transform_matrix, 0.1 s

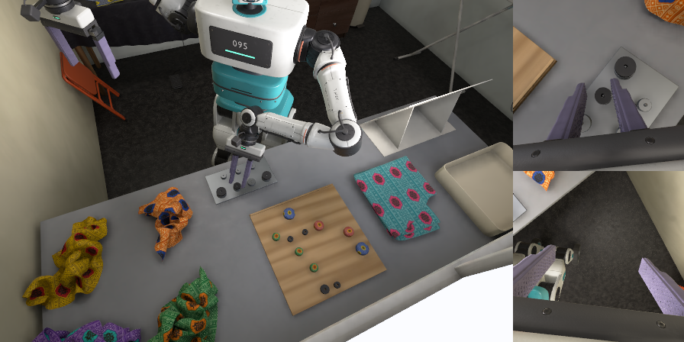R 385 -356 424, 0 0 -100, 0 -100 0, 128. L 405 89 70, 49 -1 -87, -2 -100 0, 37. Base. Camera 858 283 954, -50 -14 -85, -34 94 5
right matrix: 1.000 0.000 0.000 0.385 0.000 -1.000 0.000 -0.356 0.000 0.000 -1.000 0.424; gripper: 0.128
left matrix: 0.872 -0.022 0.489 0.405 -0.018 -1.000 -0.013 0.089 0.489 0.002 -0.872 0.070; gripper: 0.037
base: 0.000 0.000 0.000

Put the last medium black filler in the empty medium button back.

right matrix: 1.000 -0.001 0.000 0.385 -0.001 -1.000 0.000 -0.356 0.000 0.000 -1.000 0.424
left matrix: 0.878 -0.022 0.478 0.421 -0.021 -1.000 -0.008 0.116 0.479 -0.003 -0.878 0.077; gripper: 0.040
